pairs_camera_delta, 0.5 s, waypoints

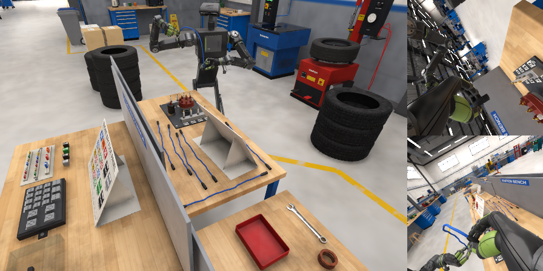R -200 -802 1720, 89 41 18, -10 57 -82, 9, tips 15 33 125, 24 57 125, 6 58 126, -10 43 56, -22 42 51. L 7 -541 1791, -56 58 -59, 82 32 -47, 9, tips 15 -36 124, 24 -61 125, 7 -58 125, -10 -43 56, -22 -42 51. Base. Camera 1708, 0 -81 -59

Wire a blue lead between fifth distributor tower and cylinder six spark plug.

R: position x=+0 y=-1 z=+0 rotation rx=+0.0 ry=+0.1 rz=-0.1 grip=-9 thumb thumb_x=+2 thumb_y=+21 thumb_z=-7 index index_x=-2 index_y=-10 index_z=-4 middle middle_x=-1 middle_y=-11 middle_z=-5 ring ring_x=+0 ring_y=+0 ring_z=+0 little little_x=+0 little_y=+0 little_z=+0 | L: position x=-1 y=+0 z=+0 rotation rx=+0.2 ry=+0.1 rz=-0.2 grip=-9 thumb thumb_x=+2 thumb_y=-19 thumb_z=-7 index index_x=-2 index_y=+9 index_z=-4 middle middle_x=-1 middle_y=+8 middle_z=-4 ring ring_x=+0 ring_y=+1 ring_z=+0 little little_x=+1 little_y=+1 little_z=+1 | base forward=+29 left=+27 turn_left=-5.0
